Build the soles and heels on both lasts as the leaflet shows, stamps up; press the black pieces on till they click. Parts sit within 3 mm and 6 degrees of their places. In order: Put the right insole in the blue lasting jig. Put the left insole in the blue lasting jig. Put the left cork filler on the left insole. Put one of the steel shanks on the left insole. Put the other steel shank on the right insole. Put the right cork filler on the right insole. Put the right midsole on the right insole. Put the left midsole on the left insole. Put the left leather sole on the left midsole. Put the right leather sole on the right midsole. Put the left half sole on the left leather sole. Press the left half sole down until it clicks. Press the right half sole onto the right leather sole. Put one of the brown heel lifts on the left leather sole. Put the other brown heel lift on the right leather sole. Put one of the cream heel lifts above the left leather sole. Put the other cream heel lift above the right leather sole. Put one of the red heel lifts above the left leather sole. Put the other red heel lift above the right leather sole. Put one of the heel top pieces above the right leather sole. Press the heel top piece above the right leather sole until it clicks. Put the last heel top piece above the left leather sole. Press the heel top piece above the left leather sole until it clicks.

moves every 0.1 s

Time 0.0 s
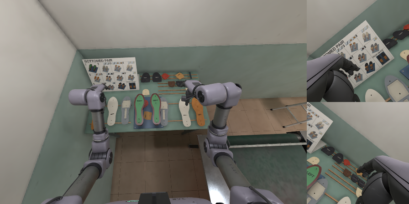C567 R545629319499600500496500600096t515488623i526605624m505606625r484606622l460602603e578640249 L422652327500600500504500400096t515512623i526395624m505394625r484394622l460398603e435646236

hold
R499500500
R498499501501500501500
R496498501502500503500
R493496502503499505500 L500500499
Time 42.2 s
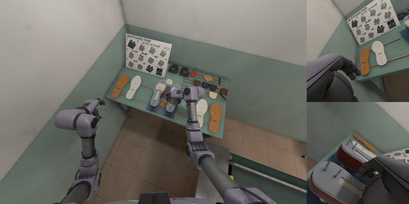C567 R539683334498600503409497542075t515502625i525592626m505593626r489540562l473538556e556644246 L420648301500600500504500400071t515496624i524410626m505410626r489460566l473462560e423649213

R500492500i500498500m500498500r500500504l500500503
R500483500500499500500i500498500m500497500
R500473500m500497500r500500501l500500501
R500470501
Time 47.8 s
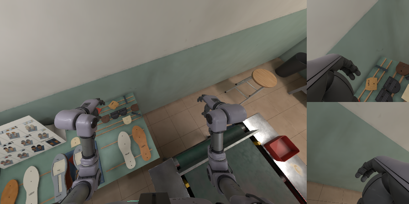C567 R575648307500600500496500600071t515504625i524589625m505589625r489540566l473538559e580649219 L420648301500600500504500400071t515496624i524410626m505410626r489460566l473462560e423649213

hold
hold
L499502501500499500500t500499500i500499500
L498511506500493500500t500496500i500502500m500504500
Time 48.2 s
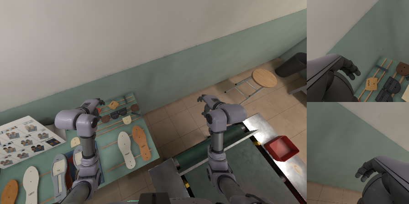C567 R575648307500600500496500600071t515504625i524589625m505589625r489540566l473538559e580649219 L420649301500600500506500400070t515496624i524410626m505410626r489460566l473462560e423649213

L496522513500486500500i500503500
L494537522500478500500
L490548529500471500500t500496501i500500499m500502500
L489554531500468501500t500486500i500505500m500506499r500500499l500500498
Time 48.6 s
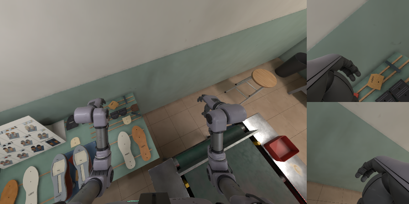C567 R575648307500600500496500600071t515504625i524589625m505589625r489540566l473538559e580649219 L416665311501600500539499408062t515491625i524413625m505415626r489460565l473462560e437651216

L489555532500467501500t500501500i500502500m500500499r500500501l500501500
L490555532500467501500i500501500m500498500
L490555533501467501500l500500501
L491549530501470501500t500503500
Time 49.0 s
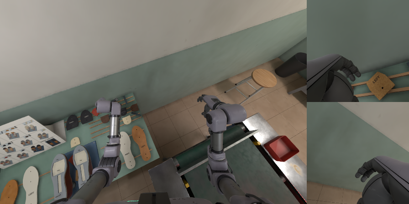C567 R575648307500600500496500600071t515504625i524589625m505589625r489540566l473538559e580649219 L412688324501600499577499436063t515492624i524414625m505414625r489460566l473463560e446650227

L492542525501474501500
L493531518501481501500
L496521512500487501500
L498511506
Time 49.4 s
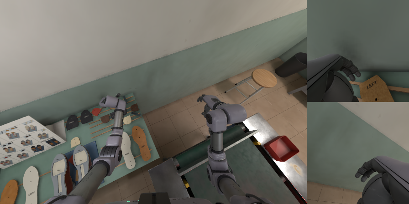C567 R575648307500600500496500600071t515504625i524589625m505589625r489540566l473538559e580649219 L410700331500600499590500457063t515492625i524414625m505414625r489460566l473462560e446645239

hold
L499500500
hold
hold
hold
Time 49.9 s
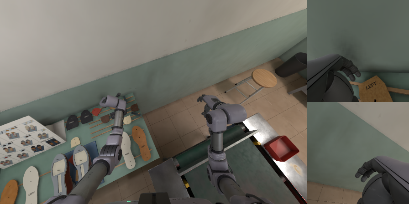C567 R575648307500600500496500600071t515504625i524589625m505589625r489540566l473538559e580649219 L410700332500600500590500457063t515492625i524414625m505414625r489460566l473462560e446645241

L500507500
L501515501501499500500
L501517501
L501514501
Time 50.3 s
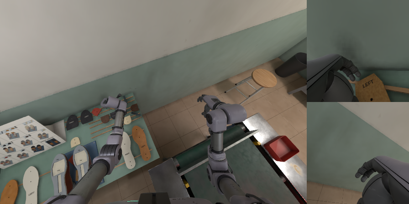C567 R575648307500600500496500600071t515504625i524589625m505589625r489540566l473538559e580649219 L410705332500600500591500458063t515492625i524414625m505414625r489460566l473462560e446644241

L500509500500501501500
L500503500
L500501499500500500500
hold
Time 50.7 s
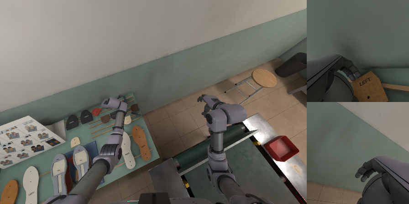C567 R575648307500600500496500600071t515504625i524589625m505589625r489540566l473538559e580649219 L410707332499600500590501457064t515493625i524414625m505414625r489460566l473462560e446644242

L500501500
Lm500501500
hold
Li500502500
Li499505500
Lt499500500
Li500501500
Lt500493500i500502500m500503500r500500499l500500499
Lt501492500m500504500r500500497l500500498
Li500503500l500500497
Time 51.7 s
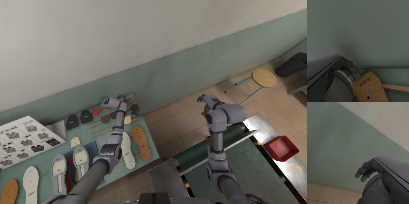C567 R575648307500600500496500600071t515504625i524589625m505589625r489540566l473538559e580649219 L410707332499600500591501458061t515492625i524418625m505414625r489460566l473462559e446644242

Lt501492500i500504500m500505500r500500497
Lt500491499i500505500m500506499r500500497l500500498
Lt500492499i500505500r500500497l500499498
Lt500491499m500506499
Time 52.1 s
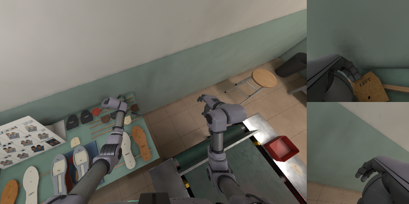C567 R575648307500600500496500600071t515504625i524589625m505589625r489540566l473538559e580649219 L410706332499600500591501458052t515487624i523421625m505417625r489460561l473462555e446644242

Lt501490499i500505499m500507499r500499498l500499498
L501501499t501489499r500499498l500499498
Lt501487499m500508499r500499498
L500500499t501486498i500506499r500499498l500499498
L500500500
hold
L500499501t501485498i499507499m500509498r500499498l500500499
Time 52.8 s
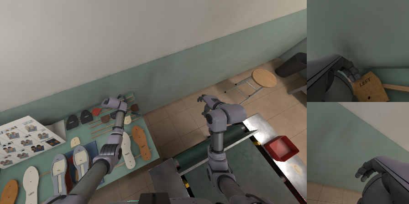C567 R575648307500600500496500600071t515504625i524589625m505589625r489540566l473538559e580649219 L410706332499600500591501458052t515487624i523422625m505417625r488458558l472460552e446644242

hold
L500498501
L500496500
L499493499
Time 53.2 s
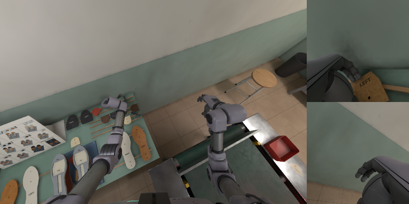C567 R575648307500600500496500600071t515504625i524589625m505589625r489540566l473538559e580649219 L410706332499600500591501458052t515487624i523422625m505417625r488457556l472460551e446644242

L496483493500505500500
L492472486500512500500
L486462475500521500500
L481456467499528500500
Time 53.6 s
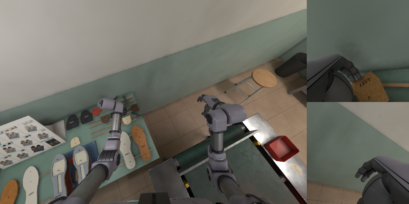C567 R575648307500600500496500600071t515504625i524589625m505589625r489540566l473538559e580649219 L407695327499600501583501444052t515487624i523422625m505417625r488457556l472460551e443648232

L479453462499532500500
L480454463500532500500
L483458467500529499500
L486464472499525499500
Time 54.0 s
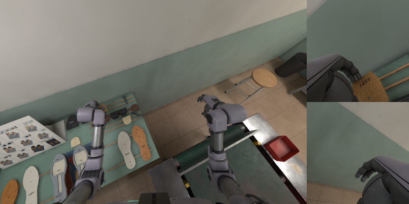C567 R575648307499600500496500600071t515504625i524589625m505589625r489540566l473538559e580649219 L400678313499600501554501416052t515487624i523422625m505417625r488457556l472460551e423649212

L489473479499520499500
L492484487499513499500
L496491493
hold
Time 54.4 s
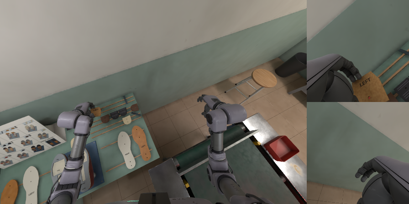C567 R575648307500600500496500600071t515504625i524589625m505589625r489540566l473538559e580649219 L396668305500600500531500405052t515487624i523422625m505417625r488457556l472460551e404642203

hold
L500501501500500500500
hold
L500500500
B499500501
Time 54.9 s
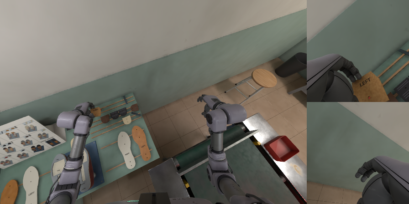C567 R575648307500600500496500600071t515504625i524589625m505589625r489540566l473538559e580649219 L396668305500600500531500405052t515487624i523422625m505417625r488457556l472460551e404642203

B492500507
B478499519
B463497532
B450496542
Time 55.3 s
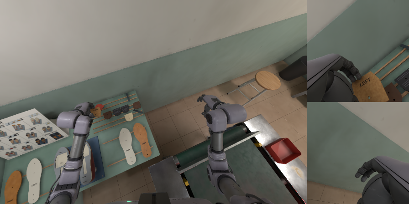C567 R575648307500600500496500600071t515504625i524589625m505589625r489540566l473538559e580649219 L396668305500600500531500405052t515487624i523422625m505417625r488457556l472460551e404642203

B442495549
B441495550
B444495548
B452496541
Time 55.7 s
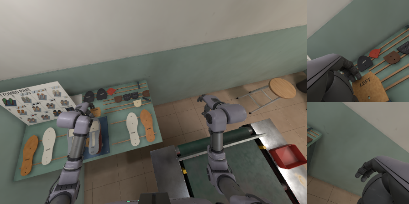C567 R575648307500600500496500600071t515504625i524589625m505589625r489540566l473538559e580649219 L396668305500600500531500405052t515487624i523422625m505417625r488457556l472460551e404642203

B465497530
B480498518
hold
hold
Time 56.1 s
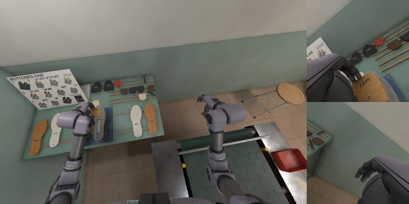C567 R575648307500600500496500600071t515504625i524589625m505589625r489540566l473538559e580649219 L396668305500600500531500405052t515487624i523422625m505417625r488457556l472460551e404642203

hold
hold
hold
hold
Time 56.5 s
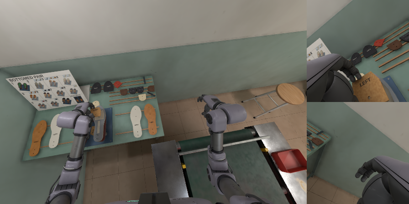C567 R575648307500600500496500600071t515504625i524589625m505589625r489540566l473538559e580649219 L396668305500600500531500405052t515487624i523422625m505417625r488457556l472460551e404642203

L500509499500502500500
L501519497500504500500
L501522497500504500500
L500519498500503501500
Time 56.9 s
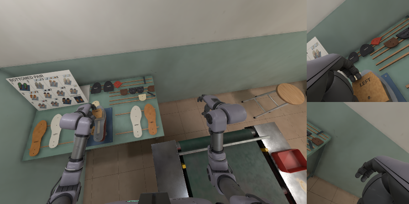C567 R575648307500600500496500600071t515504625i524589625m505589625r489540566l473538559e580649219 L396674304500600500527500404052t515487624i523422625m505417625r488457556l472460551e405643201

L500514499
L500511499500501500500
L500510500
L499511500
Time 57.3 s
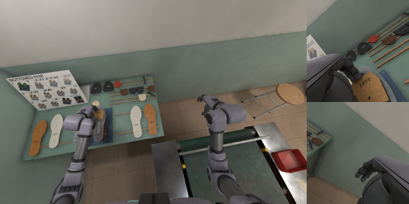C567 R575648307500600500496500600071t515504625i524589625m505589625r489540566l473538559e580649219 L396679304499600500526500403052t515487624i523422625m505417625r488457556l472460551e408644200

L500507500
hold
hold
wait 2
L501500501
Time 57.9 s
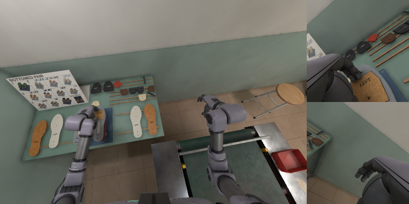C567 R575648307500600500496500600071t515504625i524589625m505589625r489540566l473538559e580649219 L396681304499600500526500403052t515487624i523422625m505417625r488457556l472460551e408644200

hold
L500500501
hold
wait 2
Lt501487499i500505500m500507499r500500501
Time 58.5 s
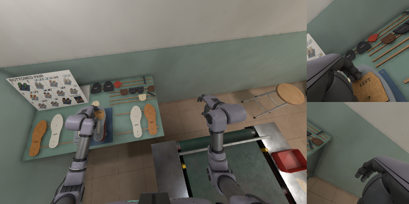C567 R575648307500600500496500600071t515504625i524589625m505589625r489540566l473538559e580649219 L396681304499600500526500403052t515487624i523422625m505417625r488457556l472460551e409644200

Lt500494499i500500501m500503499r500502504l500501503
Lt500503500i501494500m500498500r500501505l501503506
Lt500507500i501492500m500496500r500503507l500501505
Lt500508500i501491500m500496500r500502507l500501505
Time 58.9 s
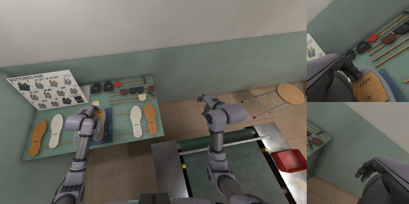C567 R575648307500600500496500600071t515504625i524589625m505589625r489540566l473538559e580649219 L396681304499600500526500403060t515491624i524417625m505415625r489460562l473462557e409644200

Li501492500r500501505
Lt500502500
Ll500500501
L501498501t500499500i500495500
L501493501
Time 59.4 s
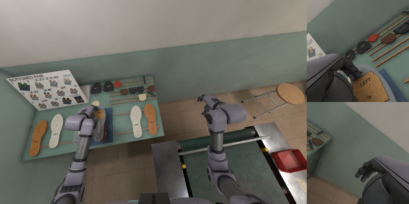C567 R575648307500600500496500600071t515504625i524589625m505589625r489540566l473538559e580649219 L396681304499600500526500403065t515494624i524415626m505413625r489460566l473463559e408644200

L501486501i501495499
L500477501
L500474501i500499500
L500477500i500502500
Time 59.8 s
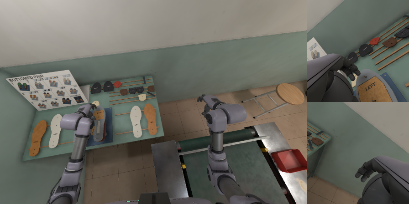C567 R575648307500600500496500600071t515504625i524589625m505589625r489540566l473538559e580649219 L396672304499600500526500403067t515493624i524410625m505413625r489460566l473463560e404642201

L500486500i500503500
Li500503500
hold
hold
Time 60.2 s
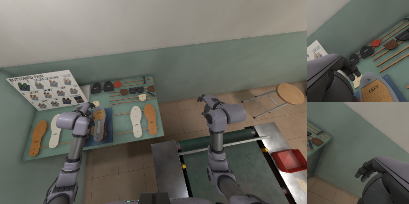C567 R575648307500600500496500600071t515504625i524589625m505589625r489540566l473538559e580649219 L396669304499600500526500403065t515493624i524413625m505413625r489460566l473463560e403641201

Lt500501500i500499500m500501500
Lt500505500i500494501m500511498
Lt500511500i501488501m500534480
Lt500516499i501485499m500539462
Lt500514499i501489499m500528458
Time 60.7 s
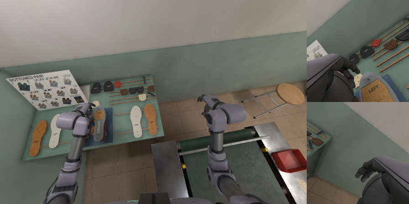C567 R575648307500600500496500600071t515504625i524589625m505589625r489540566l473538559e580649219 L396669304499600500526500403065t515501624i525404626m505438613r489460566l473463560e403641201

hold
hold
Lm500501494
Lm500500496
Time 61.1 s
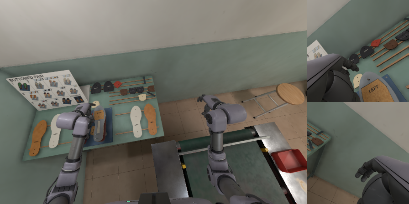C567 R575648307500600500496500600071t515504625i524589625m505589625r489540566l473538559e580649219 L396669304499600500526500403071t515512623i526395625m505457577r489460566l473463560e403641201

Lm500500497
B502499498
B510497489
B522492474
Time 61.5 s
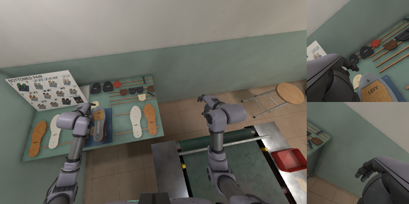C567 R575648307500600500496500600071t515504625i524589625m505589625r489540566l473538559e580649219 L396669304499600500526500403071t515512623i526396625m505457575r489460566l473463560e403641202

B536487458
B547482445
B554479436
B558477431
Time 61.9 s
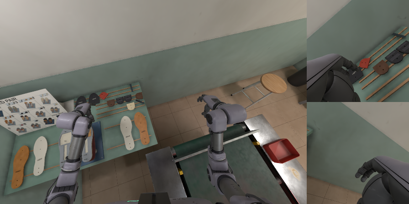C567 R575648307500600500496500600071t515504625i524589625m505589625r489540566l473538559e580649219 L396669304499600500526500403071t515512623i526396625m505457575r489460566l473463560e403641202

B557477431
B553478435
B545482446
B534488460
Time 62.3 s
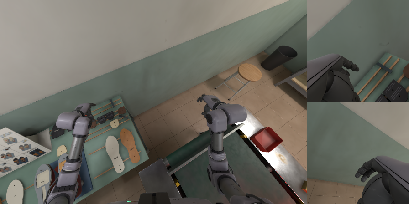C567 R575648307500600501496499600071t515504625i524589625m505589625r489540566l473538559e581649219 L396669305499600500526500403071t515512623i526396625m505457575r489460566l473463560e403641205

B521493474
hold
hold
hold
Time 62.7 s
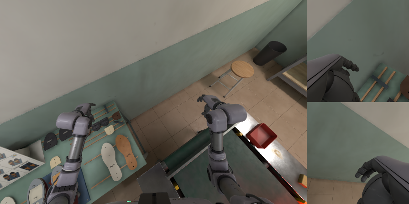C567 R575648307500600500496500600071t515504625i524589625m505589625r489540566l473538559e580649219 L396669304499600499526500403071t515512623i526396625m505457575r489460566l473463560e403641202

hold
hold
hold
hold
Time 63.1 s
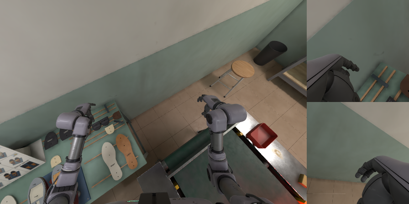C567 R575648307500600500496500600071t515504625i524589625m505589625r489540566l473538559e580649219 L396669304499600500526500403071t515512623i526396625m505457575r489460566l473463560e403641201

hold
hold
hold
L501507504500506500500t500494502i499505501
L502516509500514500500t500491502i499508501
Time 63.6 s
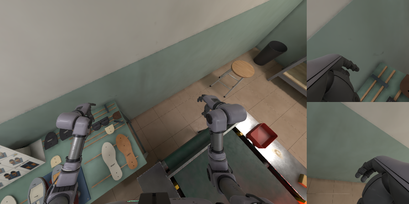C567 R575648307500600500496500600071t515504625i524589625m505589625r489540566l473538559e580649219 L396669304499600500525500403071t515512623i526396625m505457574r489460566l473463560e403641202

L503526514500523500500t500488501i499510500
L503532517500528500500t500490500i499510500
L503535519500531500500t500491496i499510495
L504537520500533499500t500491491i499510490
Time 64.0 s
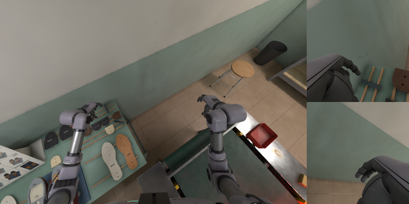C567 R575648307500600500496500600071t515504625i524589625m505589625r489540566l473538559e580649219 L397683311499600499485499401048t515497624i524411625m505457574r489460566l473463560e403641208

L504537521500533499500t500490487i499510486
L504537520500533500500t500490487i499509489
L504533518501530500500t500490492i499509494
L503527515501525500500t500490496i499510498
